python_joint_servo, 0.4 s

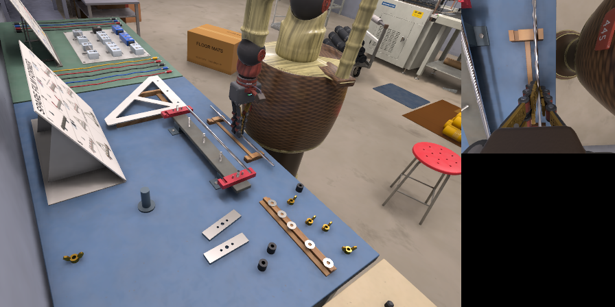R joints -27 6 53 119 2 1 104, 294 133 34, 0 0 -100, -98 -19 0, 7. Torso joints 314. Base. Camera 702 879 605, -36 -69 -63, -92 38 11
arm.servo_j([-0.464, 0.108, 0.930, 2.077, 0.034, 0.021, 1.813])
arm.gripper.move(0.007)
torso.move(0.314)
base.move(0.000, 0.000, 0.000)

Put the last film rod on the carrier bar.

arm.servo_j([-0.453, 0.033, 0.830, 2.122, 0.002, 0.154, 1.836])
arm.gripper.move(0.000)
